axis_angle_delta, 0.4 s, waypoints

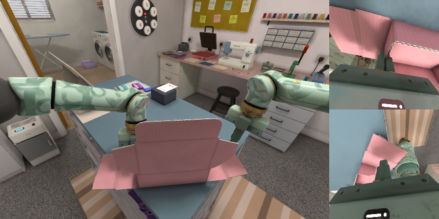R 516 -222 939, -11 20 -97, -69 -72 -7, 0. L 470 103 886, -34 -4 -94, 9 -100 1, 2. Base. Head 0 35. Camera 175 24 1308, 82 -1 -57, 0 -100 2

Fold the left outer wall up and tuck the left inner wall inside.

right position: -1.2 -3.8 -1.7; rotation: 0.34 -0.26 0.90 32.3
left position: 0.1 0.1 -0.8; rotation: -0.43 0.86 -0.27 0.4; gripper: 0.0
base: 0.0 0.0 0.0
